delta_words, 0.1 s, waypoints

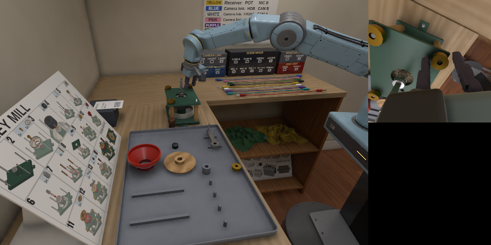R 16 333 907, -15 97 16, 72 0 69, 36. Camera 451, 0 50 86, 100 0 0

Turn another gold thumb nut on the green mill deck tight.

R right 9 up 1 near 5 ccw 35
